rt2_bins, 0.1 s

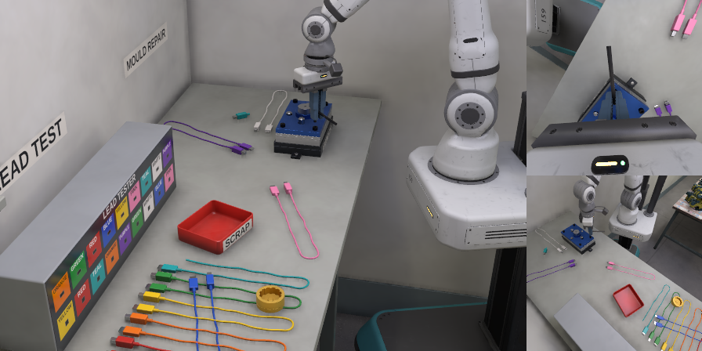R 390 -140 113, 0 0 -100, 92 38 -1, 5. Camera 700 1520 881, -9 -87 -49, -99 11 -1

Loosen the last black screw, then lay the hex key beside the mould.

0 124 124 132 125 125 117 255
